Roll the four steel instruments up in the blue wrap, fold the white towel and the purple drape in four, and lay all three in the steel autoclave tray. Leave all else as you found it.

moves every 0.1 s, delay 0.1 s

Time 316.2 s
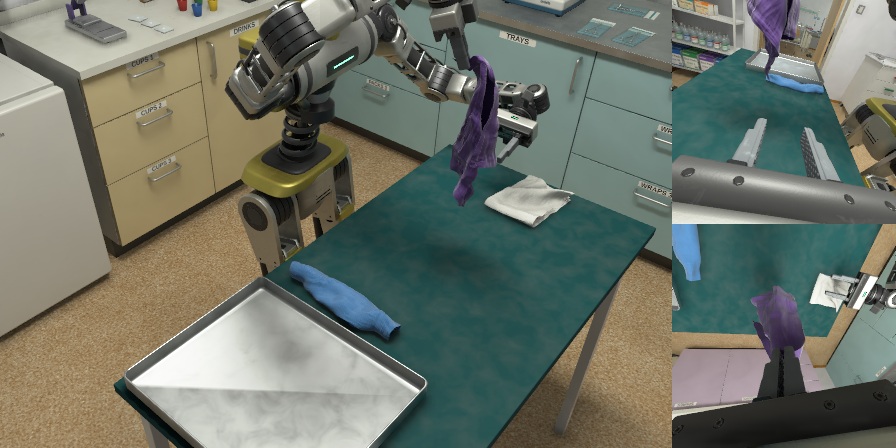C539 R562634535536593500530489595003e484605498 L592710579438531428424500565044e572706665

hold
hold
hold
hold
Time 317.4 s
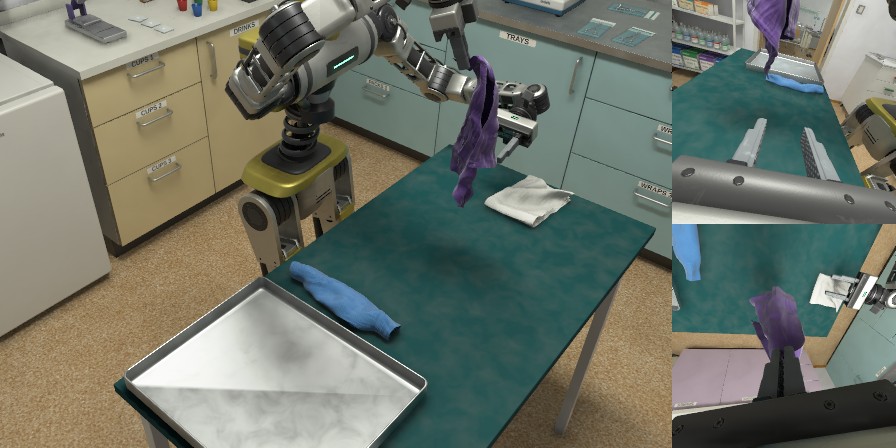C539 R562634535536593500530489595003e484605498 L592710579438531428424500565044e572706665

hold
hold
hold
hold
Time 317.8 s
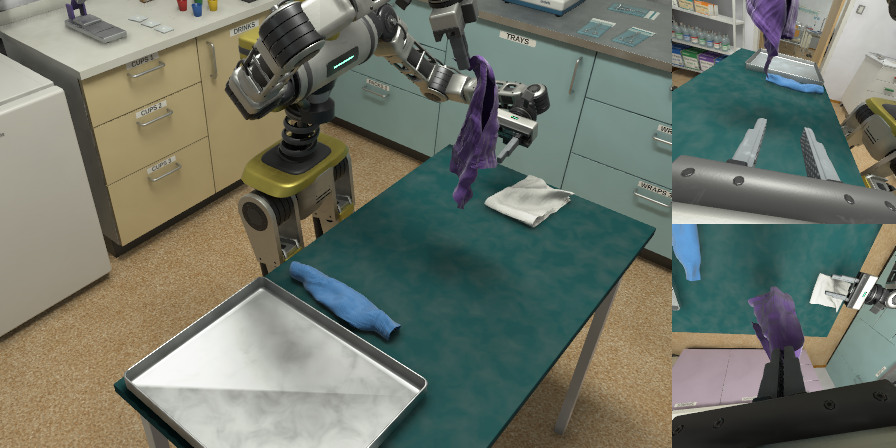C539 R562634535536593500530489595003e484605498 L592710579438531428424500565044e572706665

hold
hold
hold
hold
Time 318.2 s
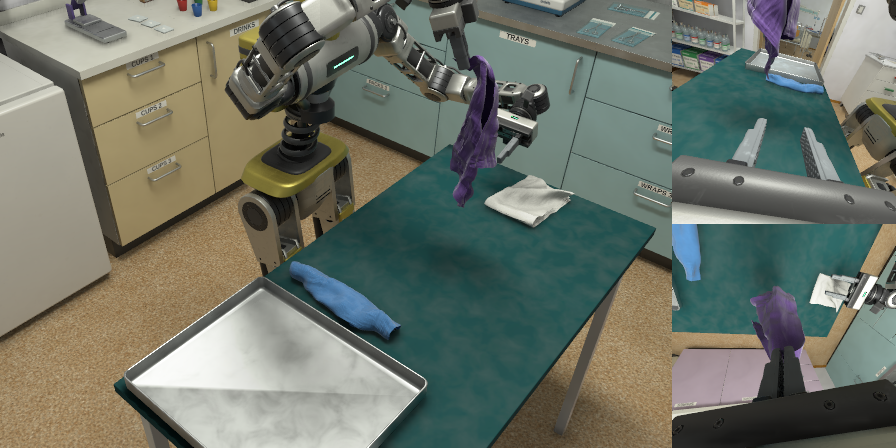C539 R562634535536593500530489595003e484605498 L592710579438531428424500565044e572706665

hold
hold
hold
hold
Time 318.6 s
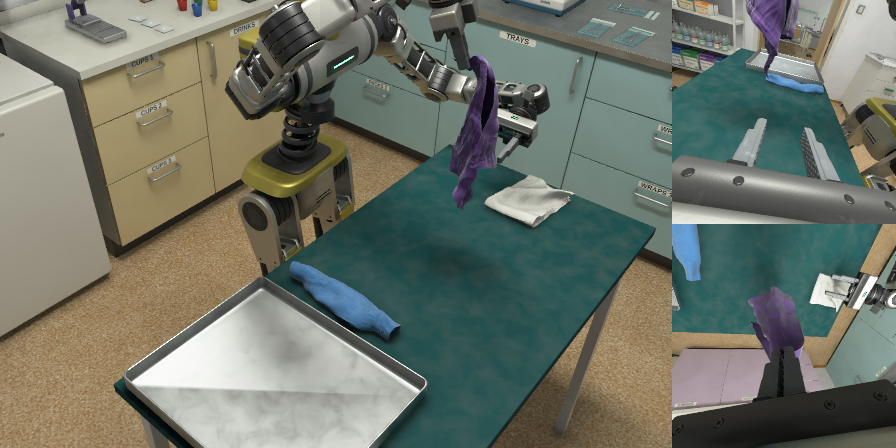C539 R562634535536593500530489595003e484605498 L592710579438531428424500565044e572706665

hold
hold
hold
hold
hold
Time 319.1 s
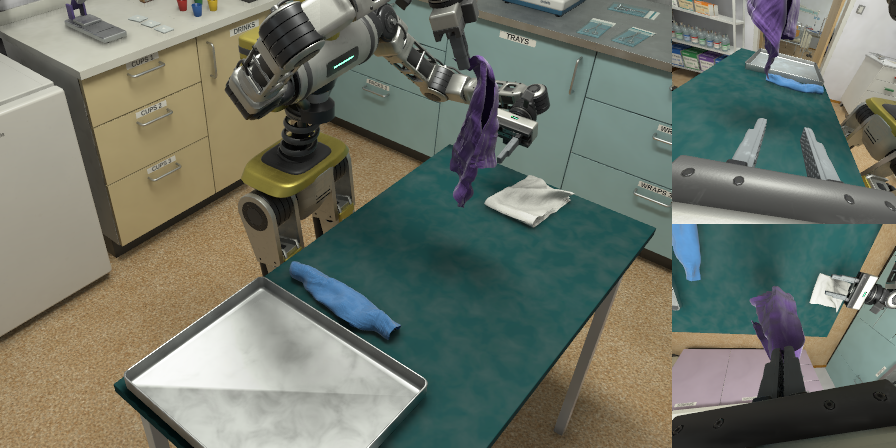C539 R562634535536593500530489595003e484605498 L592710579438531428424500565044e572706665

hold
hold
hold
hold
hold
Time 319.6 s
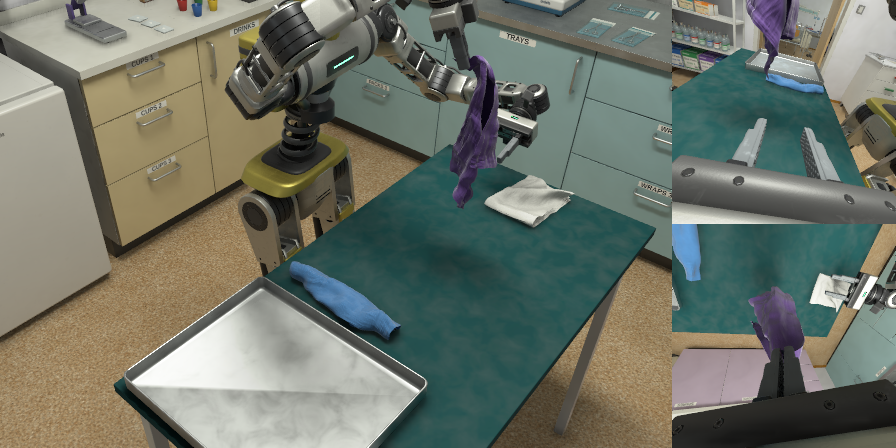C539 R562634535536593500530489595003e484605498 L592710579438531428424500565044e572706665

hold
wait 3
R500493500 L497495490496502504500
R500487500 L494489480492503507500
R501485500 L493488476491504508500
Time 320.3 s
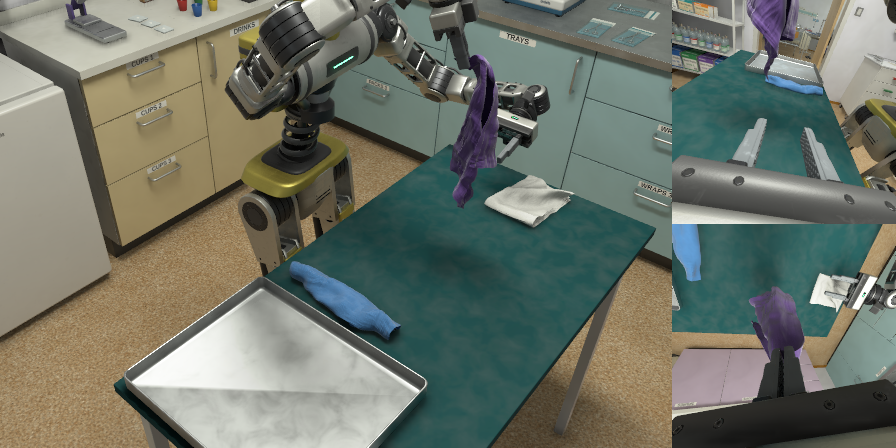C539 R562632535536593500530489595003e484604499 L591708576436525428425500566044e573708661

R500486500 L493488477491504509500
R500486500 L493488477491503509500
R500485500 L493488477491503509500
R500485500 L493488477491503509500
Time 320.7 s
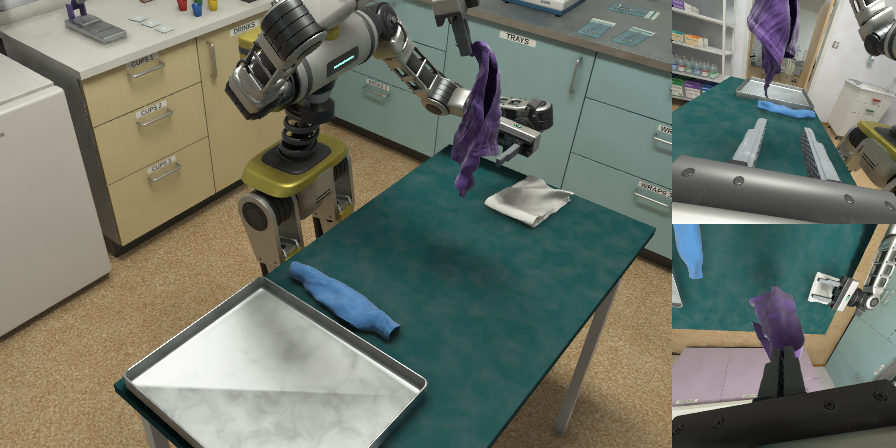C539 R562625535536593500530489595003e485602502 L587703565430506429429499570044e572711650

R500486500 L494488477491503509500
R500487500 L494488479491503508500
R500488500 L494489480491503508500
R500489500 L494491483491504509500
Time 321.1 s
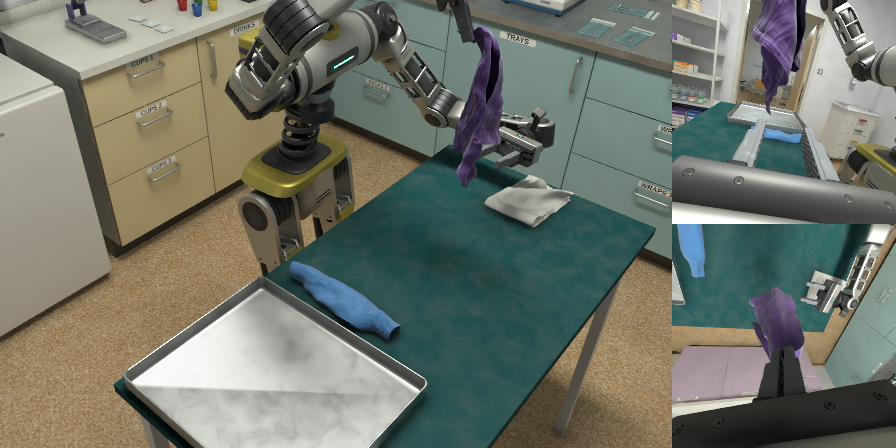C539 R562619535536593500530489595003e486600504 L585698555427487433433500574044e571713638

R500490500 L494493486492504510500
R500492500 L494494488492503510500
R500493501 L495494489492503510497
R500493500 L496494489492504510500
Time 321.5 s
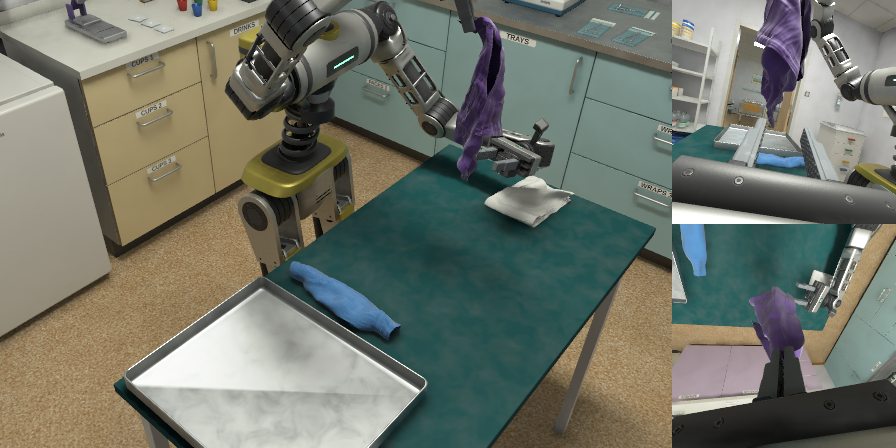C539 R562615535536593500530489595003e487599506 L582695549427467441437500578043e568715629

R500493500 L495494490492504510500
R500493500 L495494490492504510500
R500493500 L495495491493504509500
L497497494496502506500
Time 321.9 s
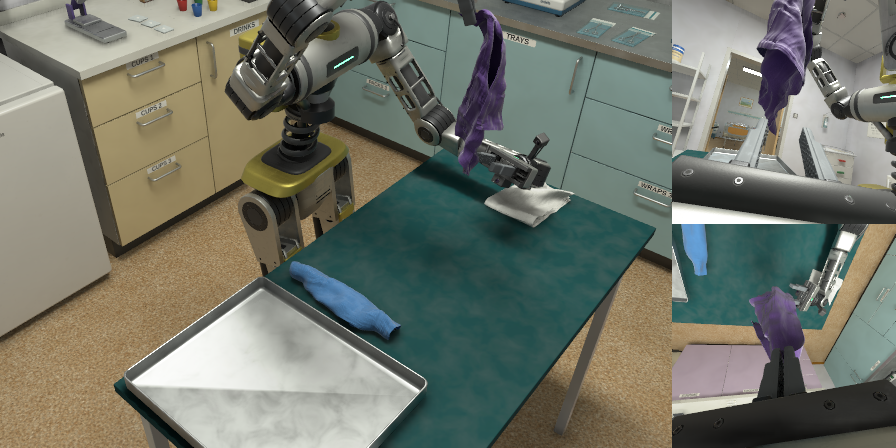C539 R562612535536593500530489595003e487598508 L580692545430449451442500582041e565714620

hold
hold
hold
hold
hold
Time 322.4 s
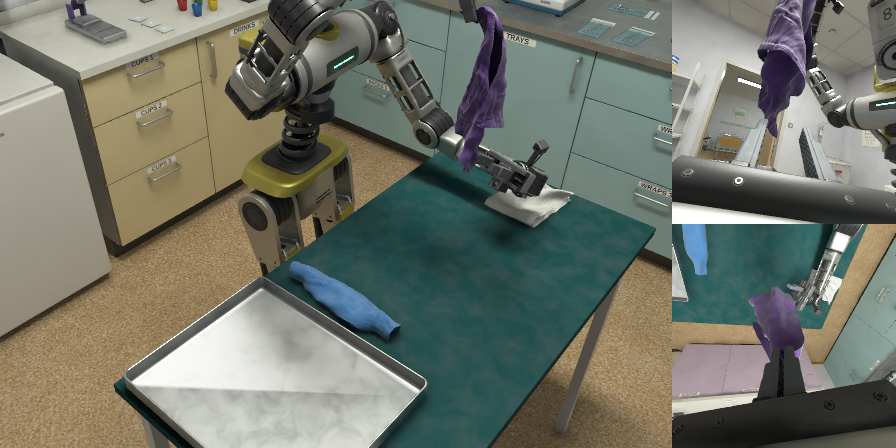C539 R562611535536593500530489595003e487598508 L579692544431446452443500582041e565715619

L496499495499495500500
L491498489499491500500
L489497487500489500500e485512509
L489498487500489500497
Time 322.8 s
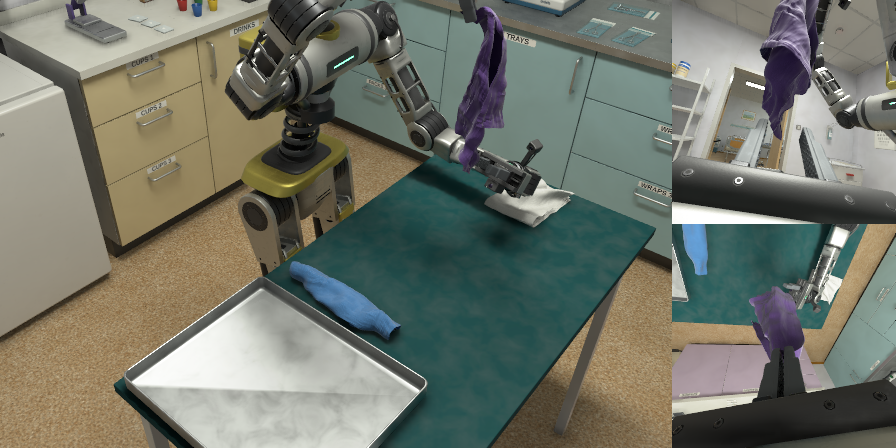C539 R562612535536593500530489595003e487598508 L576691540437445445434500575041e560718621

L489498488500489500500
L489498488500489500500
L489498488500489500500
L490498489500490500500
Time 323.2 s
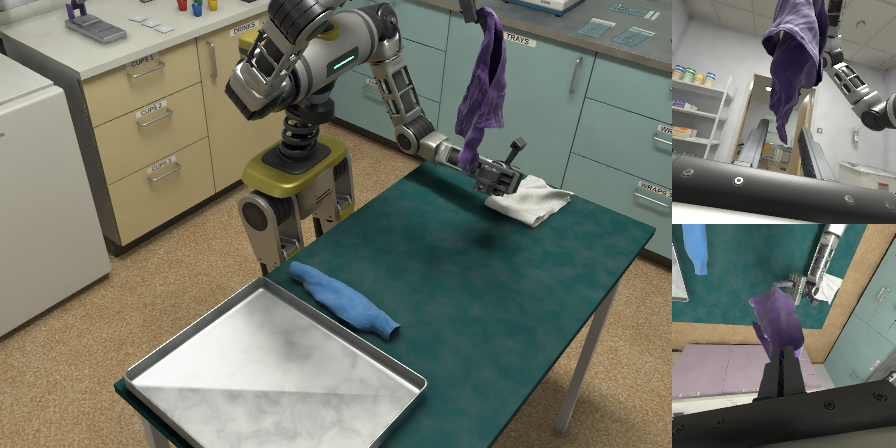C539 R562612535536593500530489595003e487598508 L571690534447445435423500563038e551723623

L494499493500494500500
hold
hold
hold
L500500500500500500494
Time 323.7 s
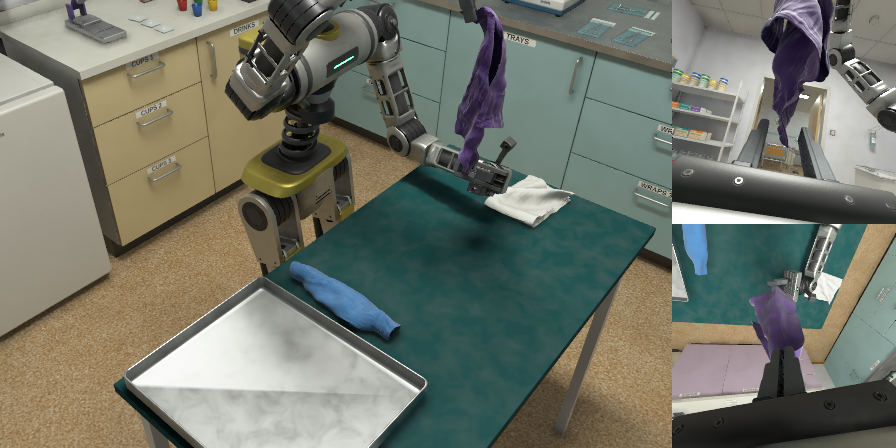C539 R562612535536593500530489595003e487598508 L569690533450445433419500559038e548724624

hold
L500500500501500500494
hold
L500500500500501500494
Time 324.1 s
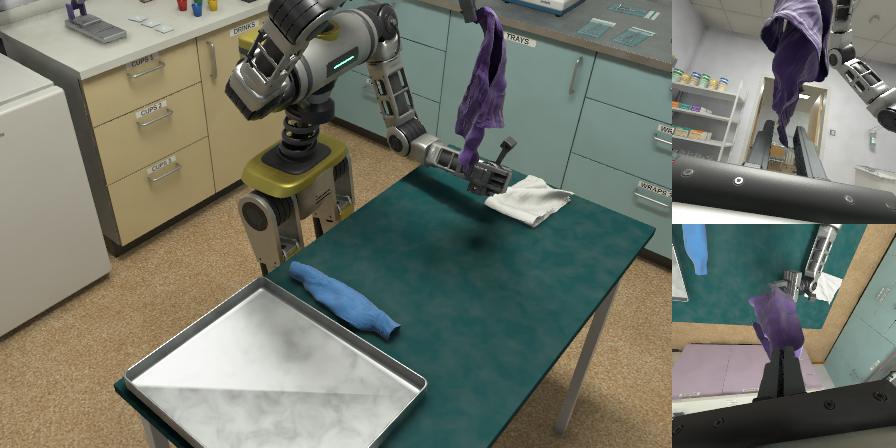C539 R562612535536593500530489595003e487598508 L569690533451446432419500559025e549724624

hold
L500500500500500500494
hold
L500500500500500500495
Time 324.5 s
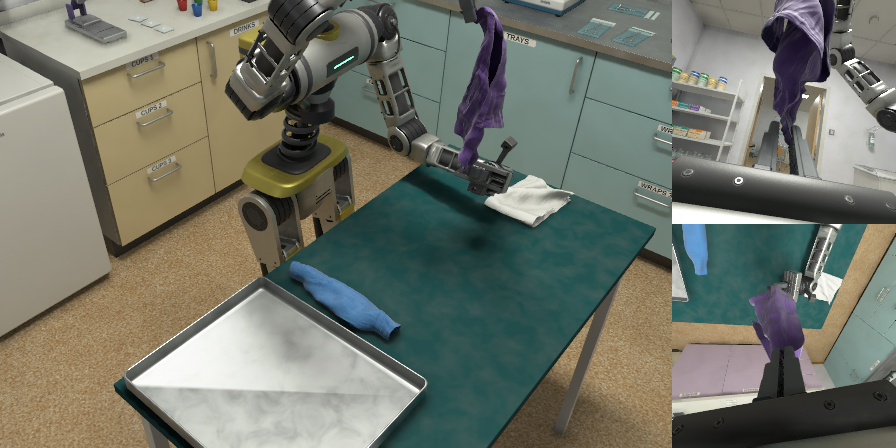C539 R562612535536593500530489595003e487598508 L569690533450446433420500560013e549724624

L500500500
L500500500500500500497
hold
L500500500500500500497
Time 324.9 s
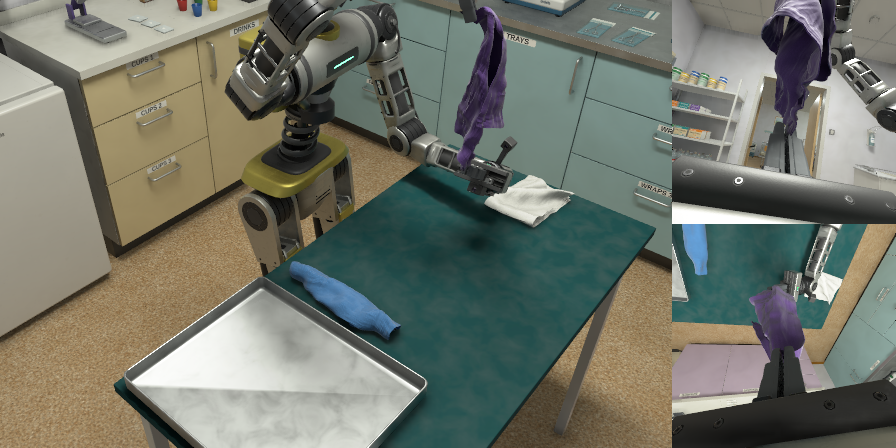C539 R562612535536593500530489595003e487598508 L569690533450446433420500559002e549724624

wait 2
L500500500500500500504
hold
R498504498500499500500 L502498506504500497500
R494511495500498501500 L507494516509501493500
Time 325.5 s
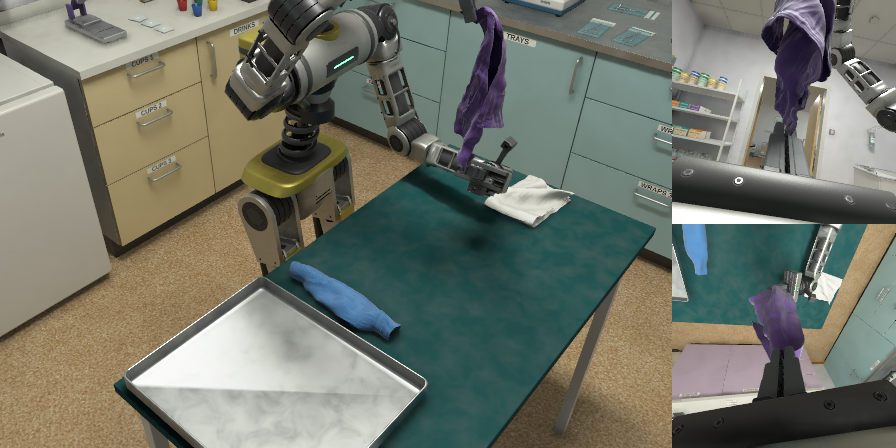C539 R562612535536593500529489595003e487599507 L569690533450446432420500560002e550724625

R491516493500497501500 L510493522513502491500
R491517493501497501500 L510492523514502490500
R491517493501497501500 L510491522513502489500
R491517492500497502500 L510491522513502489500
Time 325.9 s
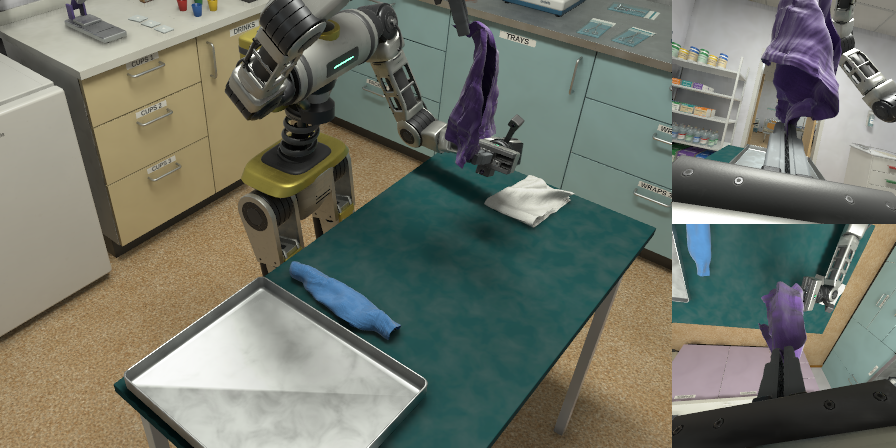C539 R558619532534594502526489596003e483602500 L574686542442468425421500561002e561720637

R491516492500497502500 L510492523513502490500e528482526
R491516493500497501500 L510492523513502490500
R491517493500497501500 L509491522513502490500
R491518493500497502500 L509491521513502490500
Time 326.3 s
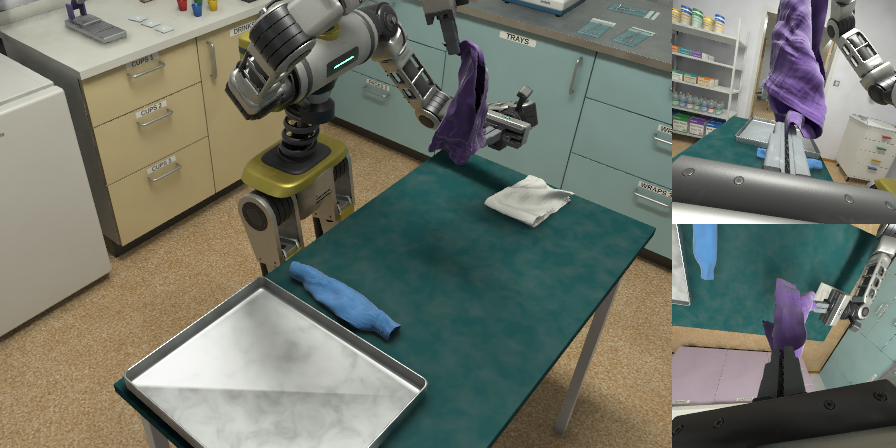C539 R554626529532595503521489597003e479607495 L578682552437494423423500563002e572712648

R492519495501496501500e490508490 L508490519513502489500
R493520497501496501500 L506488516514501489500
R494520498501496500500 L504486514514500489500
R495522499502496500500 L503485513513500489500
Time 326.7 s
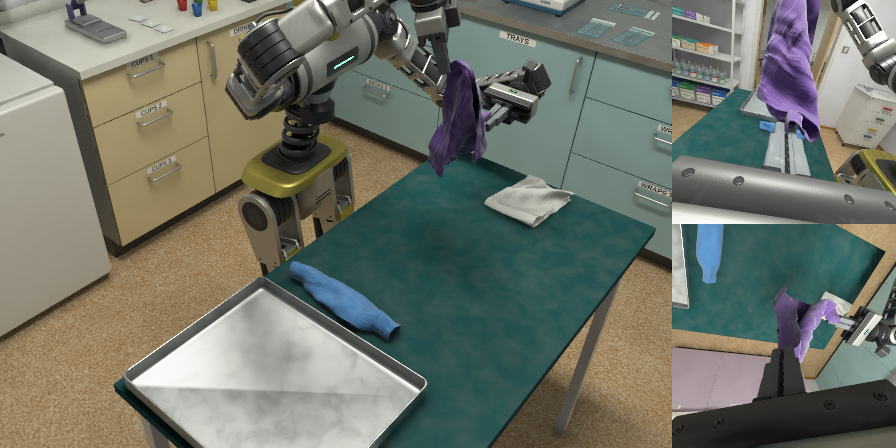C539 R550635527531595506516489598003e475611490 L581677560437521426424500565002e582701653

R495522499502496500500 L502485512513501489500
R494522499501496501500 L503486512514501489500
R494522500501496501500 L503485512514500489500
R495522500502496500500 L503485512513500488500
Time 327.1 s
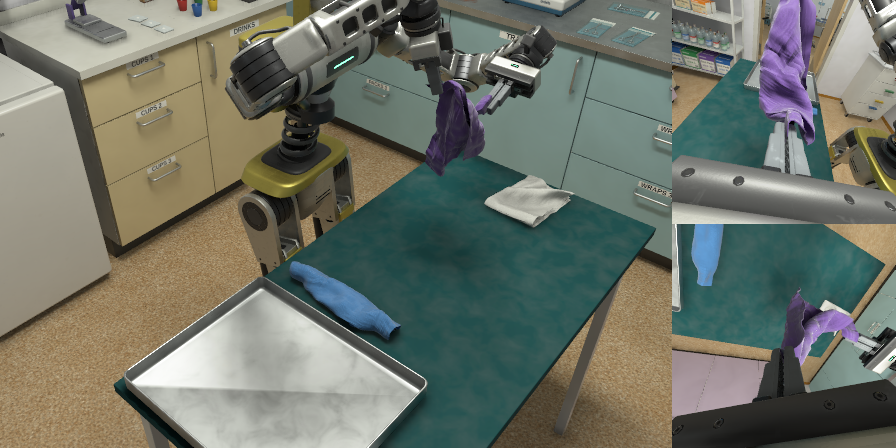C539 R548645527530595510510487599003e473616486 L583671566442546433424499565002e590688653

R495522499502495500500 L503485512513500488500
R495522499502495500500 L503485512513500489500
R495522500501496500500 L502485511514500489500e512468494
R496521502501496501500 L502486511514500489500e511463495
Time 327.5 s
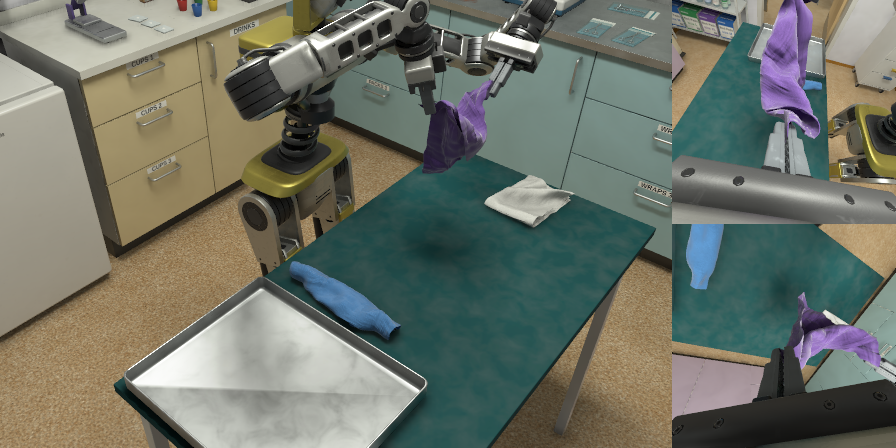C539 R546655527529595515503484599003e470622482 L584664571453569444424500565002e596675651

R498520504502496500500 L501486509513500489500e509463495
R501520506502496499500 L500487507512501490500e507465493
R503520508502496499500e502506497 L499488505512501490500e505467492
R504519510502495499500e502500499 L499488503512500490500e503468490
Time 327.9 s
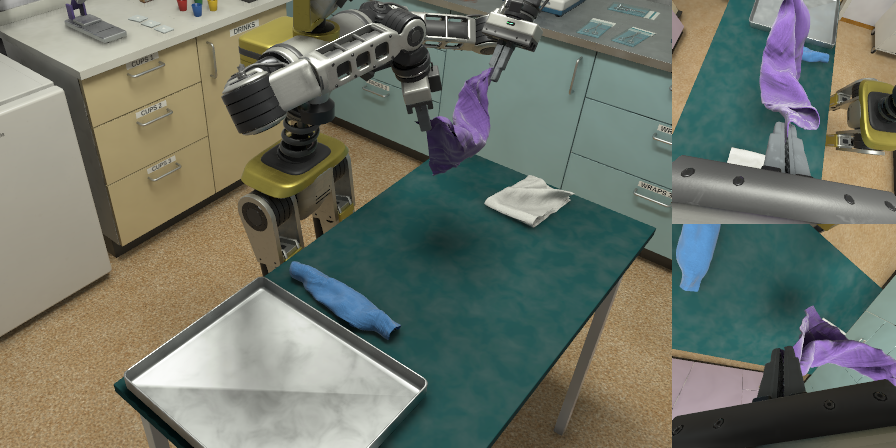C539 R545664529528594519497482598003e470626481 L585658575466585460424500565002e599660648

R504519511502495498500e505506498 L499489503512500490500e502468489
R505519510502496498500 L499489503512500490500e500469488
R505519510502496499500 L498489503512500490500e498467490
R504519510502496499500 L498489503512500490500e495463494
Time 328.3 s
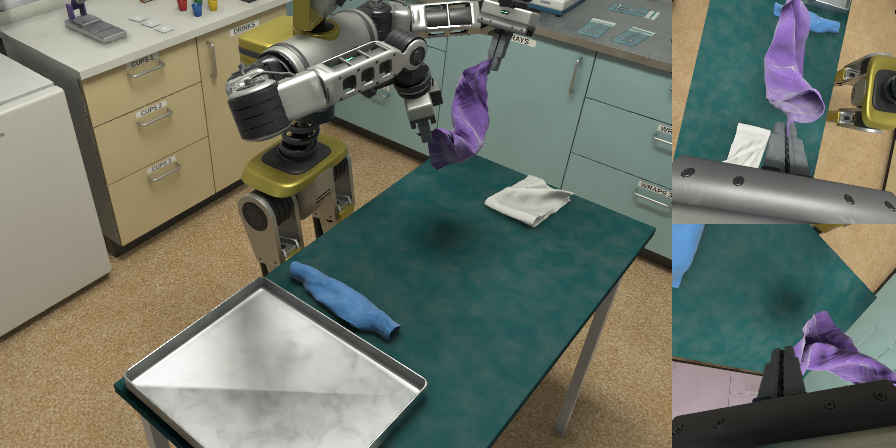C539 R547672533529593523490479597003e472628480 L584654576478594475424500565002e599649644

R504518511502496499500 L498489503512500490500e492459496
R504518511503495498500 L498489503512500490500e489457497
R505519511503495498500 L499489503512500489500e486457496
R505519510502496499500 L498489503512501489500e483459495
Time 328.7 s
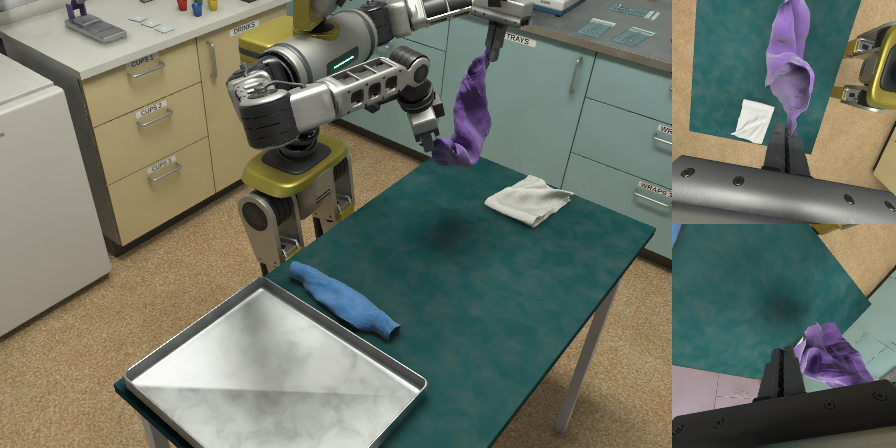C539 R550681538529591529482476595003e477633479 L583648578496600496424500565002e594626642

R504519511502496499500 L498488504512500490500e480460494
R504519511502496499500 L499488504512500490500e478462493
R503514507501497499500 L499492502509500493500e482473494
R502506503 L500497501504500497500e492488497
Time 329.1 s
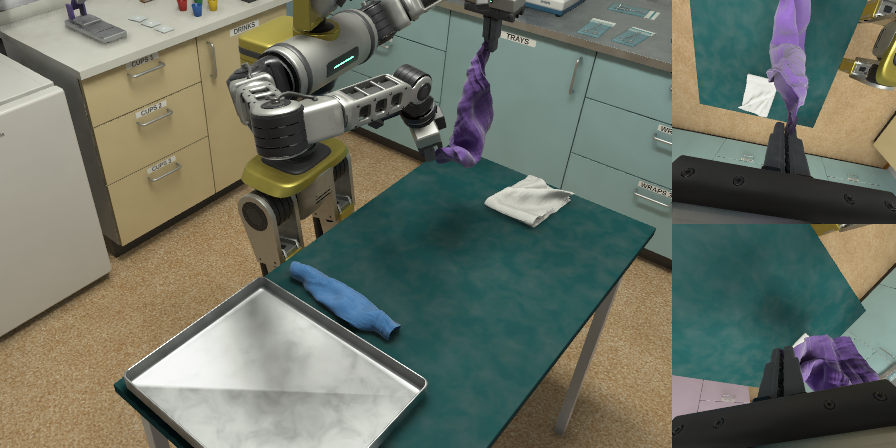C539 R551689542528590533477473594003e480636479 L583644579511599512424500565002e587613640

hold
hold
hold
R498496498501499499510
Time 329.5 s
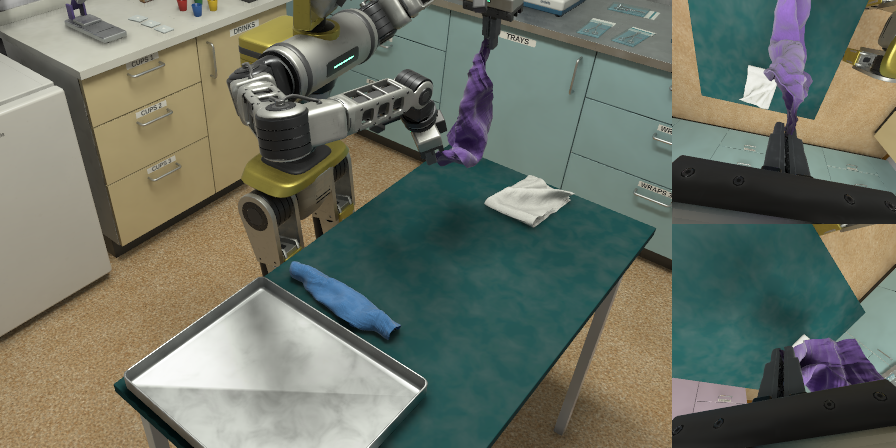C539 R552690543528590533476473593003e481637479 L583643580513598516424500565002e585610639

R496493496501498498517
R496492495500497498500
R497493495500497498510
R496495496501497498500
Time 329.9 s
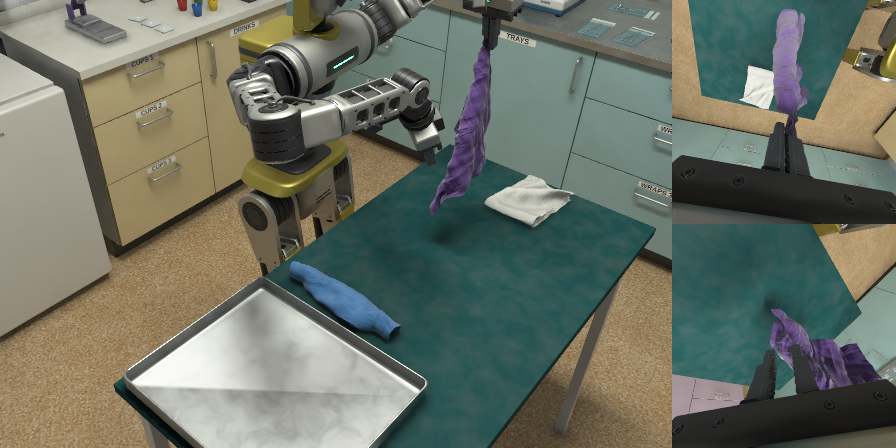C539 R551687541529589535472474592030e477637478 L583643579513598516424500565002e585610639

R495497495501497497500
R495500494502496493500
R495503493505495490504
R494506492506494488500
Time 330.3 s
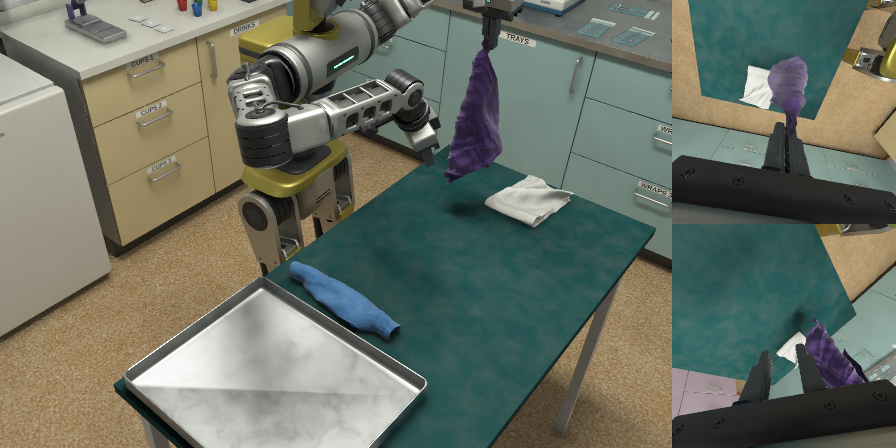C539 R549687539535585539465474590034e469642476 L583643579513598516424500565002e585610639

R494509493506493488500
R494509493506493488500
R494509493506494488504
R493509493505494488500
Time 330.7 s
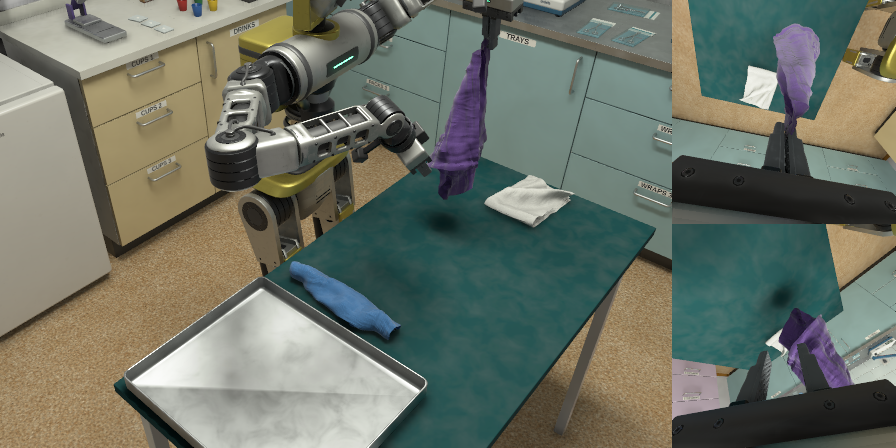C539 R546690536545574550451474583038e456651474 L583643579513598516424500565002e585610639

R493509492505493488500
R495510493506493488500
R497511496506494488500
R499512499505495486500
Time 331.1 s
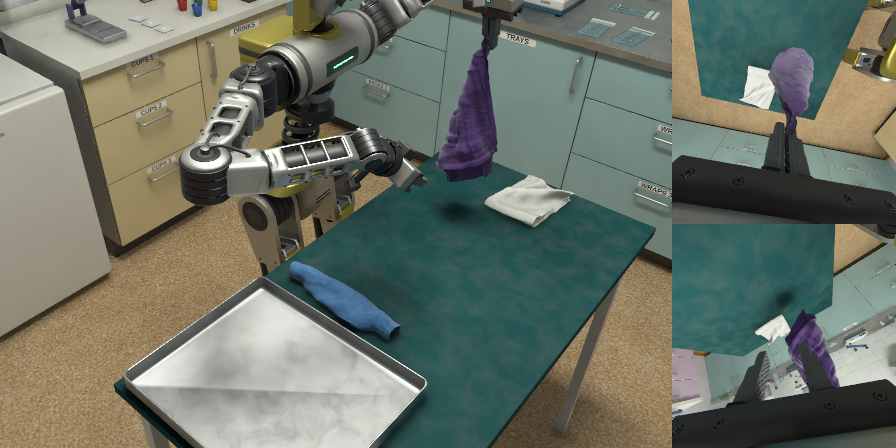C539 R543695533552560561438477575038e446658476 L583643579513598516424500565002e585610639

R502514502505496485503
R504516504506496485500
R505516506506496485500
R506516507505497485500
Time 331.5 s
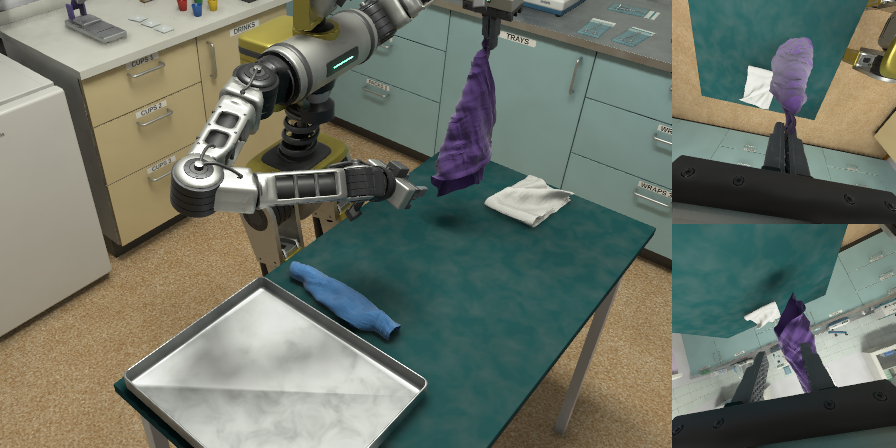C539 R544700534559544568431484570041e443663477 L583643579513598516424500565002e585610639

R505517507505497485500
R505517507505497484500
R505515506505497485500
R503509503503498491500
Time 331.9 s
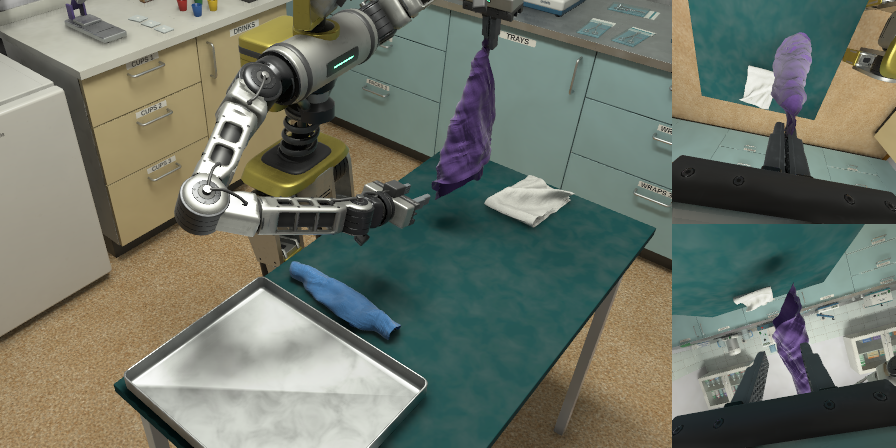C539 R547709537564522574425497566041e444678480 L583643579513598516424500565002e585610639

R501503501
hold
R500500501500500500500
R500500500
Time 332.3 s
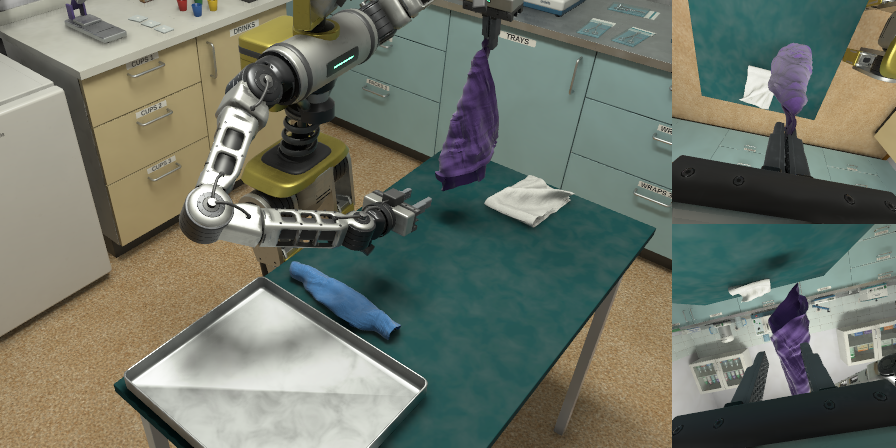C539 R547710537564517575424500565041e445680481 L583643579513598516424500565002e585610639

hold
hold
hold
hold
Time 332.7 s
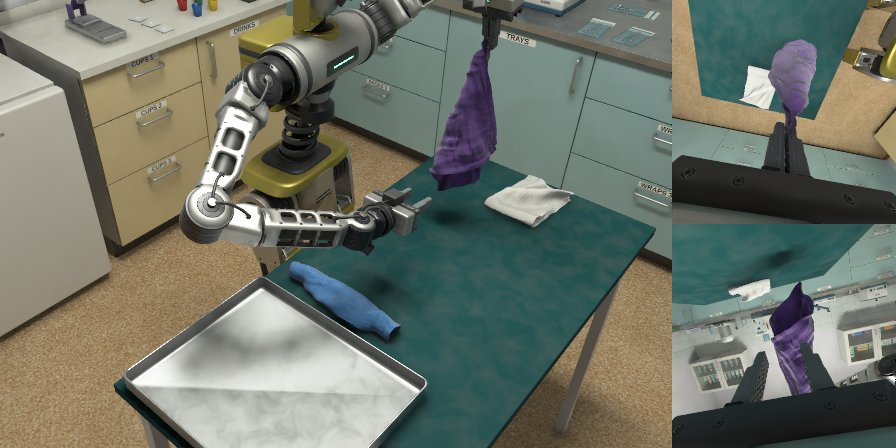C539 R547710537564517575424500565041e445680481 L583643579513598516424500565002e585610639

hold
hold
hold
hold
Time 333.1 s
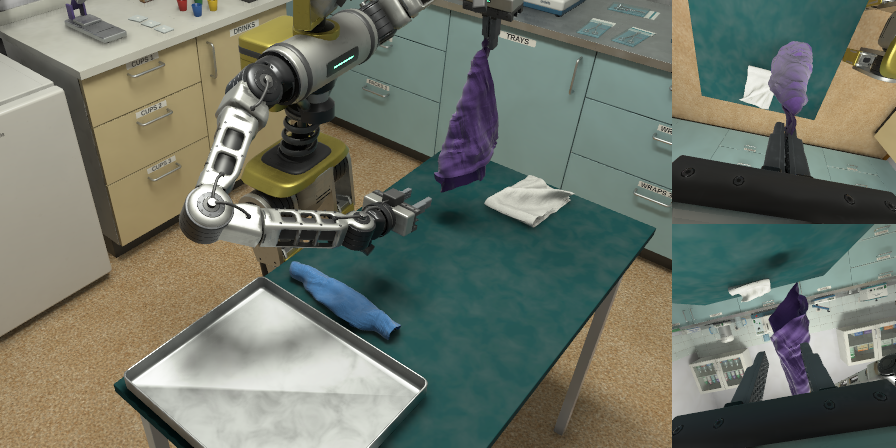C539 R547710537564517575424500565041e445680481 L583643579513598516424500565002e585610639

hold
hold
hold
hold
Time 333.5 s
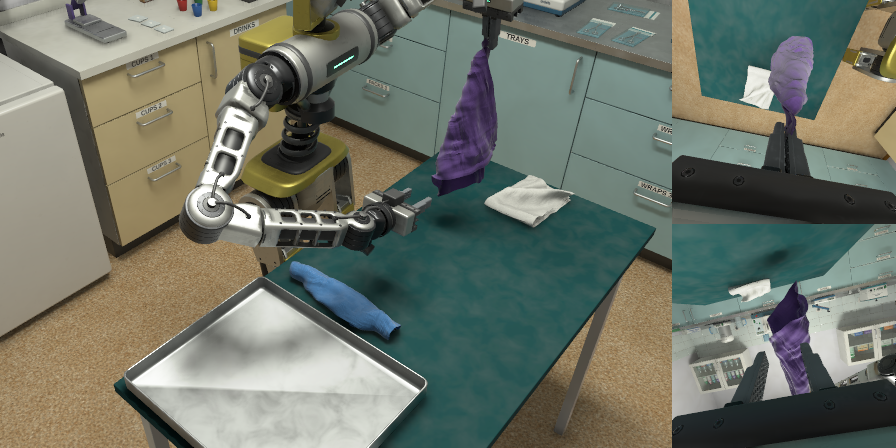C539 R547710537564517575424500565041e445680481 L583643579513598516424500565002e585610639

hold
hold
hold
hold
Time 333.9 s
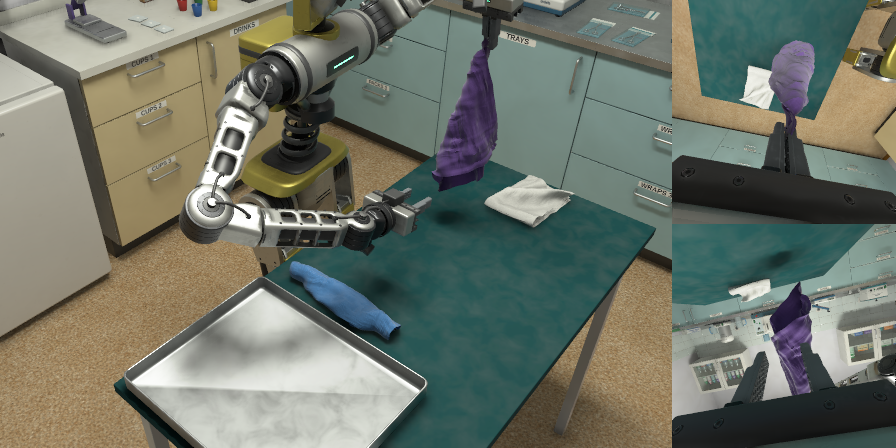C539 R547710537564517575424500565041e445680481 L583643579513598516424500565002e585610639

hold
hold
hold
hold
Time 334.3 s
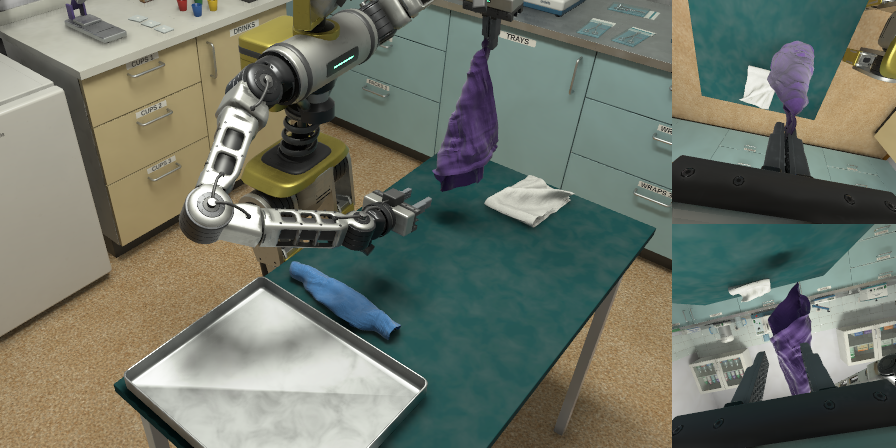C539 R547710537564517575424500565041e445680481 L583643579513598516424500565002e585610639

hold
hold
hold
hold
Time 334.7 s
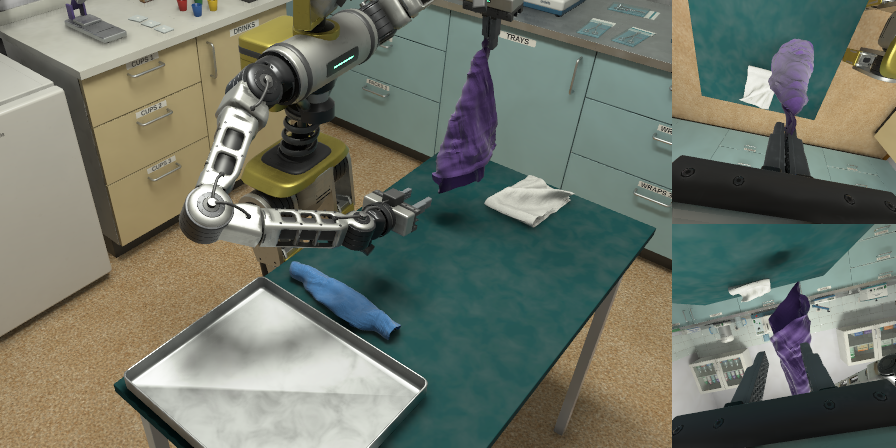C539 R547710537564517575424500565041e445680481 L583643579513598516424500565002e585610639

hold
hold
hold
hold
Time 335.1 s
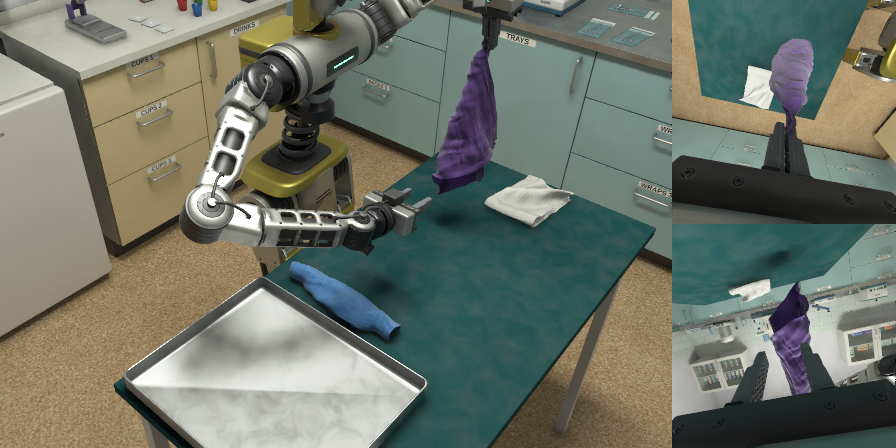C539 R547710537564517575424500565041e445680481 L583643579513598516424500565002e585610639

hold
hold
hold
hold
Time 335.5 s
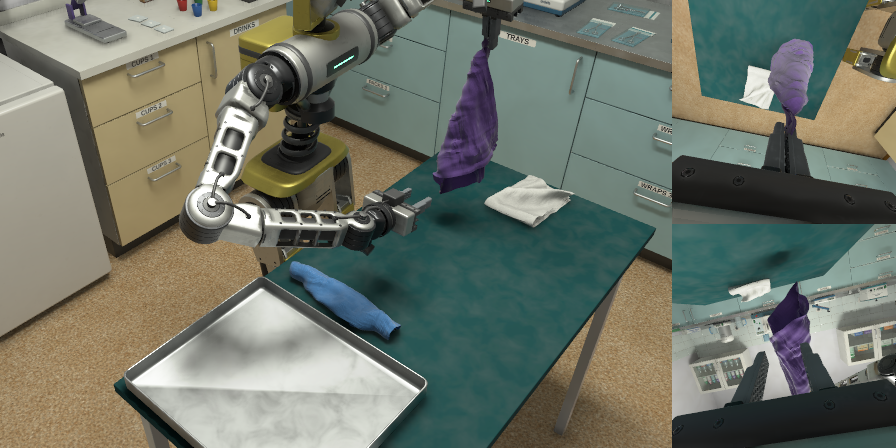C539 R547710537564517575424500565041e445680481 L583643579513598516424500565002e585610639

hold
hold
hold
hold
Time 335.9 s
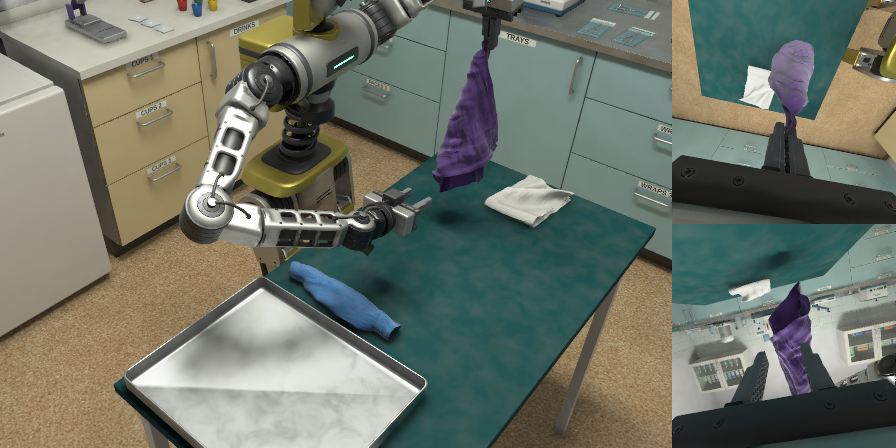C539 R547710537564517575424500565041e445680481 L583643579513598516424500565002e585610639

hold
hold
hold
hold
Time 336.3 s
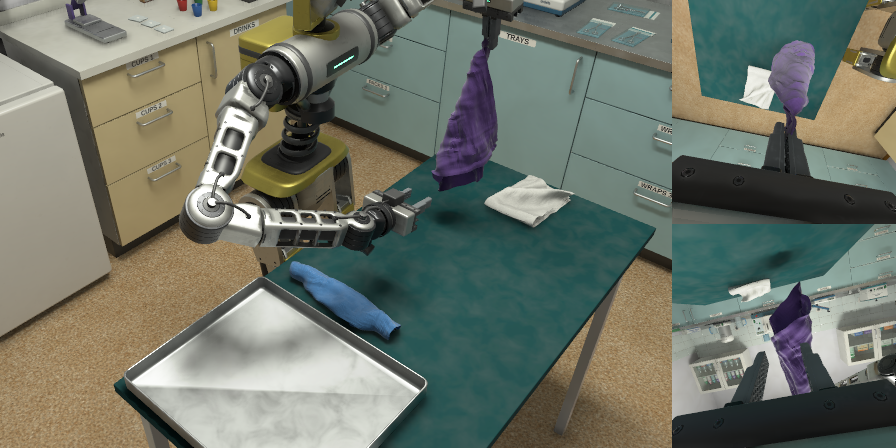C539 R547710537564517575424500565041e445680481 L583643579513598516424500565002e585610639

hold
hold
hold
hold
